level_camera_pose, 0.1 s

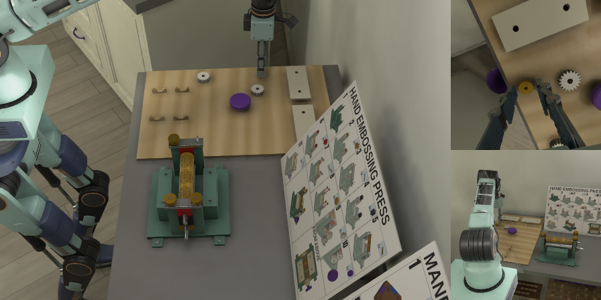R 70 1004 1188, -1 100 0, -8 0 -100, 38. Base. Camera 1046, -3 76 65, 100 3 0
R517751547499600500492500400038 B500500500

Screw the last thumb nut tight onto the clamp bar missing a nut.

R517752547499600500492500400038
